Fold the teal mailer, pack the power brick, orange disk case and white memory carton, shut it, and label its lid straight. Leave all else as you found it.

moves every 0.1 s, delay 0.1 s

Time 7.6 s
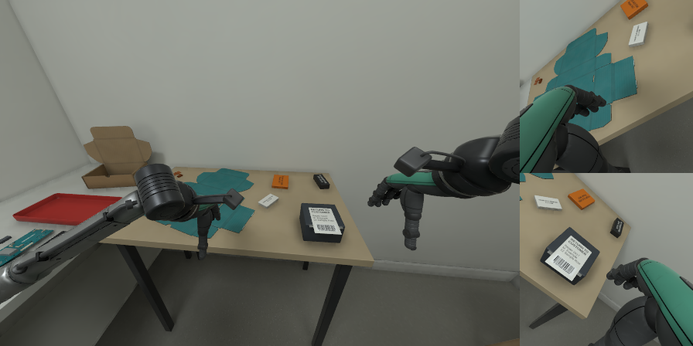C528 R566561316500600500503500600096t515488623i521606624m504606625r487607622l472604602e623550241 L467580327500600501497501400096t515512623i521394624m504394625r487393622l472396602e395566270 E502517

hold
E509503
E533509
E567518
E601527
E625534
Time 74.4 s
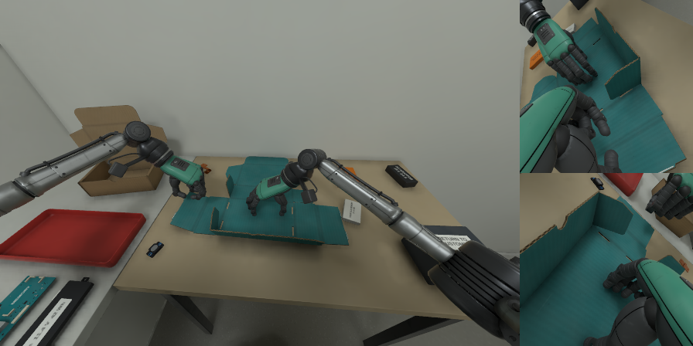C539 R503605335498600502400498507071t516505624i521589626m504593625r488590622l472592608e580571273 L448592339495600502401494512011t516479607i520450606m507456570r490460563l479461557e386548273 E507529

Ri501500499m500502501 L518484499501500506500t501495500i499498502e507492511
Rm500502501 L521487500501500507500t501495501
Rt499508500m500501501 L524490499501500508500t501495500
L524493498500500508500t500495500
Rm500500501 L522495499500500507500t500494500
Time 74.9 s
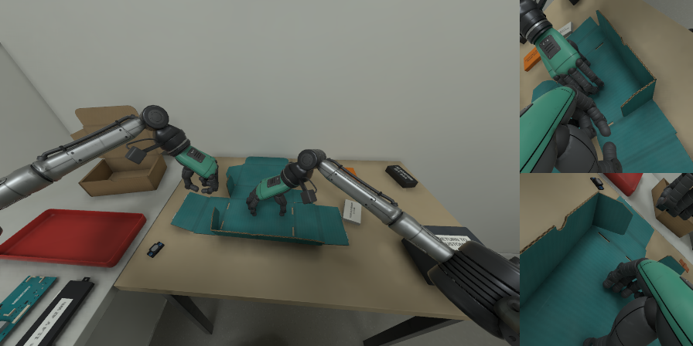C539 R503605336498600502400498507071t516504625i522589625m504592626r488590622l472592608e580571273 L458584338482598503402482512003t517471607i519449608m507457574r490460566l478461560e391546279 E507529

L516498500500500504500t500495500
Ri499500500 L503500501500500500500t500495500
Rt498509500m500499500 L489501502500500495500t500495499
L477503504499500489500t500495499
Rm501498500 L470506505498500486500t500495500
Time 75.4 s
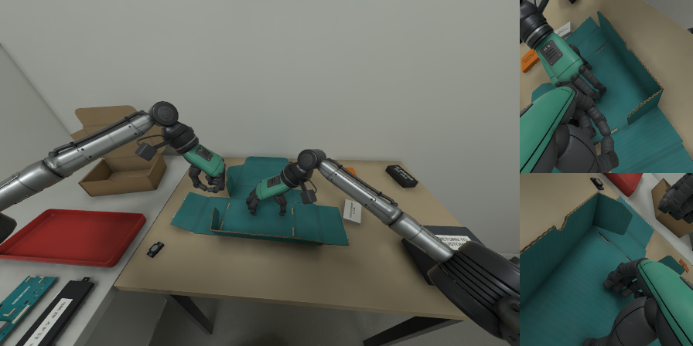C539 R503605336498600502400498507071t515504624i521589625m504592625r488590622l472592608e580571273 L460583338482598503402482511000t517463607i519449608m507457574r490460566l478461560e393546282 E507529

L470509505498500486500t500495500
Rm501497501 L474509505498500487500t500495500
L485507504499500492500t501498498i501503498m500500499r500500499l501500499
Rt498510500 Lt501498498m500500497r500500497l501500497
Rm501497501 L500501501
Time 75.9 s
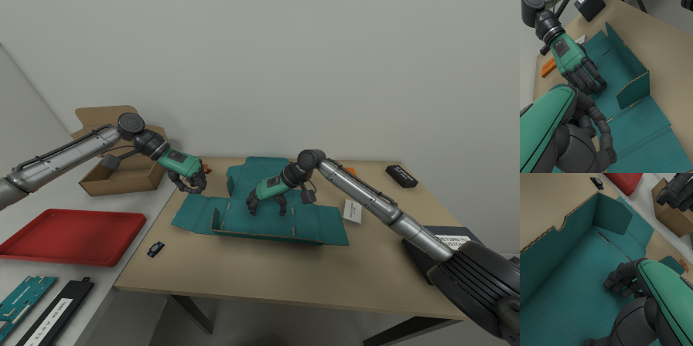C539 R503605336498600502400498508071t515504624i521589625m504591625r488590622l472592608e580571273 L449587339502600501401502512000t517460607i519448608m507456574r490460566l479461559e386547273 E507529

Lm500500497r500500497
Rm501496500 Lm500500497r500499498l500499498
Lm500500497r500499498
L497503502499500499500t500500499i500500499m500500499
Rt498506501m500496501 L492506503499500498500t499509501i499489501m500500502r500500501l500501501
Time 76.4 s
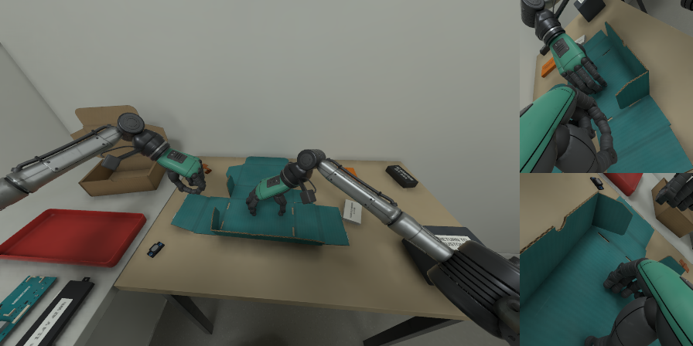C539 R503605336499600502400498508068t515507624i521589625m504590625r488590622l472592608e580571273 L449587339502600501401502512000t518460606i520449608m507456569r490459561l479460556e386547273 E507529

L486511503499500496500t498518502i497478501m500500505r500500502l500500502
Rt498505501 L482515504499500495500t497521501i496476500l500500502
L480518504499500494500t499515500i497484499r500500502l500500502
Rt499504500 L480521504499500494500r500500502e496502494
L483523504500500495500
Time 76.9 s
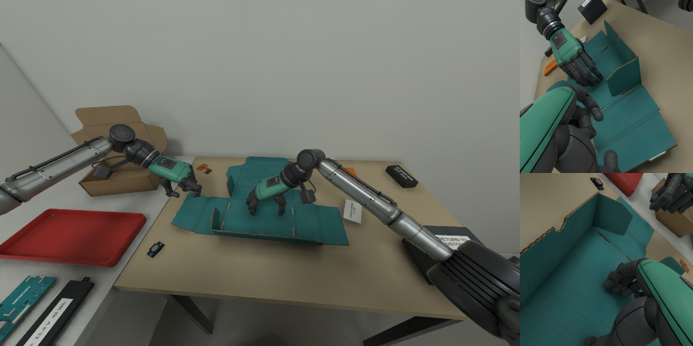C539 R503605336499600502400498507067t515506625i521589625m504589626r488590622l472592608e580571273 L441593340511599499401511512027t515482607i516424608m507456574r490459564l478460558e385549270 E507529

Rt499504500 L488523504500500497500t500501499r500500502l500500501
Rt499503500 L493522502499500498500r500501501
L497521501
Rm501497500 L499519501l501501501
L500516501500500500500
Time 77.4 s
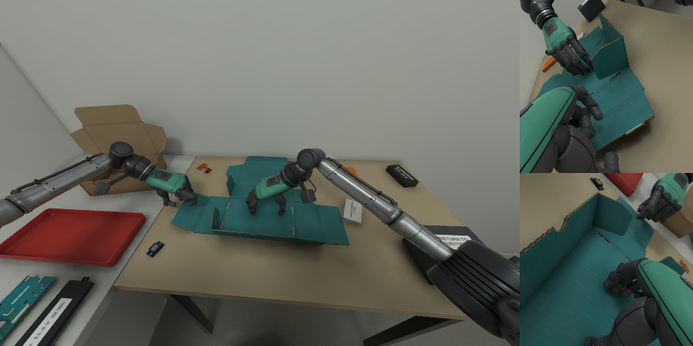C539 R503605335498600502400498507068t515506624i521589625m504589626r488590622l472592608e580571273 L436604341516599499402516512028t516483607i516423607m507456574r490460566l478460559e385551269 E507529

Rt499502500 L501512501
Rm500498500 L501507502
L501504502
Rt499502500
Rt499501500
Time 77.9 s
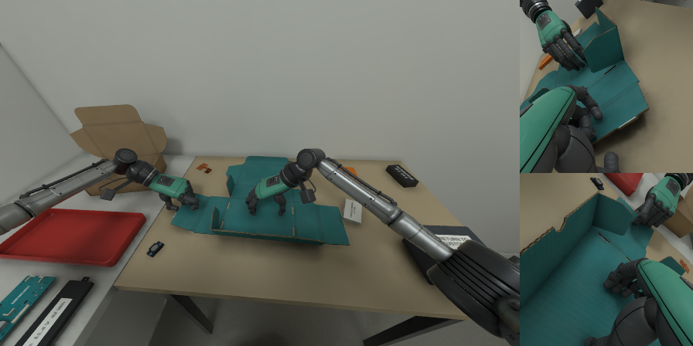C539 R503605335499600502400498507068t515506624i521589625m504589625r488590622l472592608e580571273 L437608341516599499402516512028t516483606i516423607m507456574r490460566l479461560e386553269 E507529

hold
hold
L513500499500500497500t501495500i501505500
Rm500499500 L523499498499500494500
Rt500500501 L521494499499500491500i501505500
L511489501499500490500i500505500
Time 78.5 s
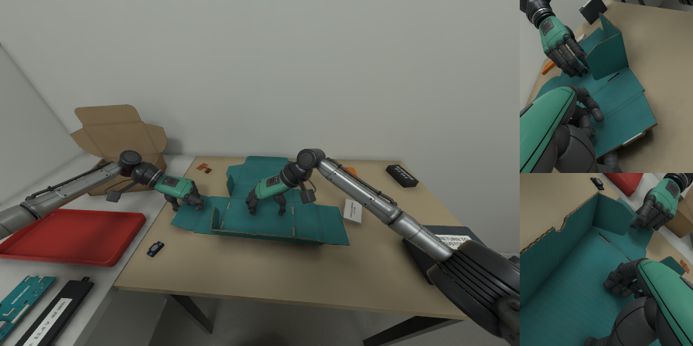C539 R503605335499600502400498507068t515506624i521589625m504589625r488590622l472592608e580571273 L443608340521598498403521512022t516479607i517427607m507456574r490460566l479461560e386554270 E507529

Rm500499501 L508487501499500493500t500498500i500505500
L509488500499501498500t500503500i501505500
Rt500499500 L511490500500500504500i501505500
L512493500501500509500i501505501
L511495500502500513500i500505501e500490505
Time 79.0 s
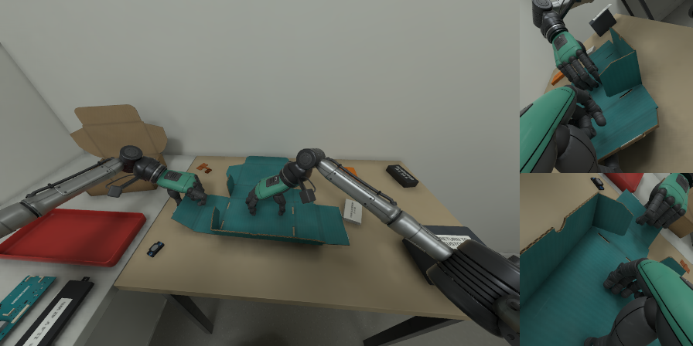C539 R503605335499600502400499507068t515505625i521589625m504588625r488590622l472592608e580571273 L448602340525597498404525512021t517481607i518435608m507456574r490460566l479461560e386554270 E507529

Rt500499500m500500501 L511497500502500514500i500505500
L509498500501500512500i501506500
Rt500499500m500501500 L508499500500500510500i501506500
Rt500498500 L505499500501500508500i501505500
L503500501501500506500i500506500
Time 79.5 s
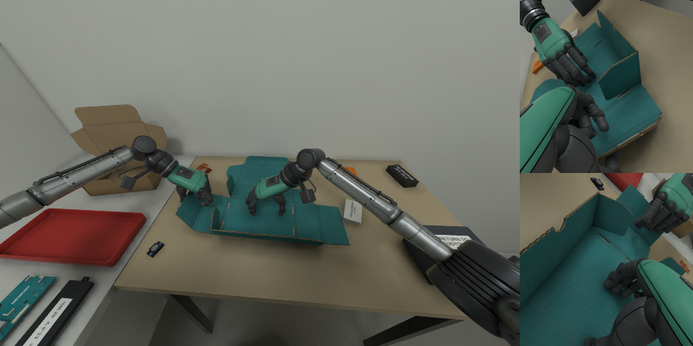C539 R503605335499600502400498507068t515505624i521589625m504588625r488590622l472592608e580571273 L451600339504600500401504512018t517482607i519443608m507456574r490460566l479461560e387551273 E507529

L500501501i500505500
R503511500m500502501 L499501501t500494499i501504497r500500499l500499499
Lt501486497i502508493m500500497r500500497l500500498
Lt501480494i503513489l501500497
Rt500497500 L500501501t502482493i503512491m500500497r500500497l501500497
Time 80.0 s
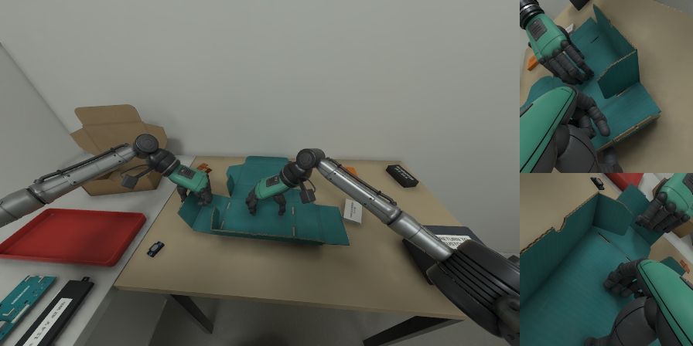C539 R503605335499600502400499507068t515505624i521589625m504588625r488590622l472592608e580571273 L451600339500600501401500512005t517474606i520452604m507456572r490460564l479461559e388550273 E507529

Lt502483493i502513493m500500497r500500497
L501498501t503482492i503514492m500500497r500500497l500500497
Rm500503501 L502494501500500501500i503516490m500500497r500500497
Rt501497500 L504490501500500502500t503482488i504516487m500500497l500500498
L505488501500500503500m500500497r500500497l500499498
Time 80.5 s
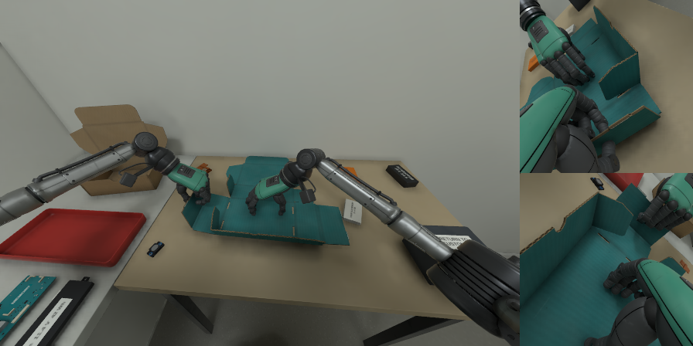C539 R503605335499600502400499507068t515505624i521589625m504588625r488590622l472592608e580571273 L451598339499600501401499513000t517468608i520454605m507456568r490460561l479461554e388550273 E507529

L507485501500500503500
Rm500504501 L509483501500500503500m500500497r500499497l500499498
L513482500501499504500
L516482500501499506500
L519483500501500507500m500499499r499499498l500499499
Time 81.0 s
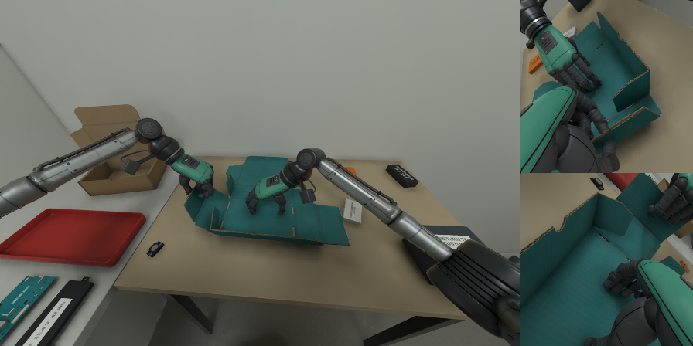C539 R503605335499600502400498507068t515505624i521589625m504589625r488590622l472592608e580571273 L455590338493600502401493512000t517468609i520454606m507456564r490458558l479460552e389548276 E507529

L521485499501500507500
Rm500504501 L523487499501499507500
L524489499501499508500e515492516
L523490499501500507500t502483486i504517484r500499499
Rt500496501 L518492500501500505500
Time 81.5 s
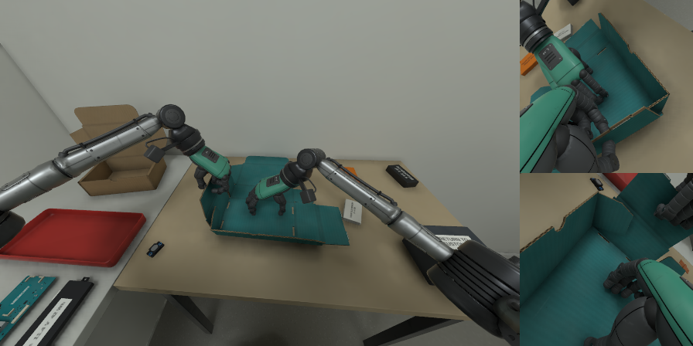C539 R503605335498600502400498507068t515505624i521589625m504589625r488590622l472592608e580571273 L466584337479598503403479512000t517468609i520454606m507455563r490457557l478459551e395546283 E507529

Rt500496500m499505501 L505495501500500500500
L491497503500499494500
L478500504499499489500
Ri501501501 L471502505498500486500
Rm499506502 L470505505498500486500
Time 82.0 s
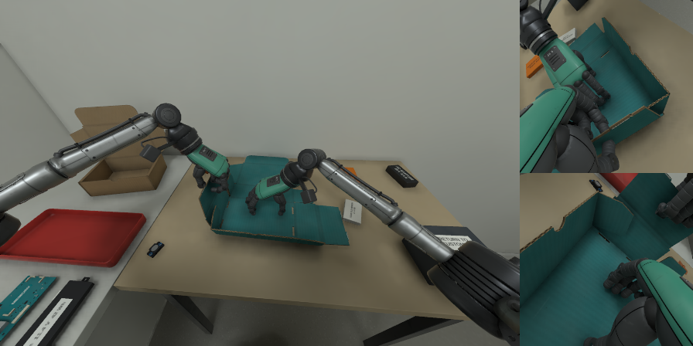C539 R503605335497600502400497507068t515505625i520589625m504588625r488590622l472592608e580571273 L463584338487599503402487512000t517467609i520453606m507455563r490456557l478459551e394546282 E507529

L473505505499499488500
Rt500495500 L482503504499499493500
hold
L497498502500500500500
Ri500499500
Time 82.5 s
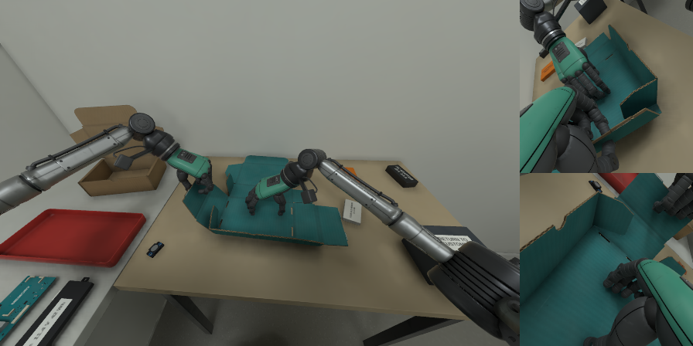C539 R502605335496600502400496507070t516505625i521590626m504590625r488590622l472592608e580571273 L455587339502600501401502512000t517467609i520453606m507455563r490456556l478459551e388548275 E507529

hold
R503511500t499494499m499503501 L497501502500500500500t502486491i503514488
R502501500499501498500i500498499 L493504503499501498500t501495497i501505496
R501486500i500499500 L488505504499501495500t500501500i500500501
R504467503500502500500t500501500m499498501 L489502502t500501500i500499501
R511457505500503501500t500503500i500501500m500497499 L494497500t500502499i500498501
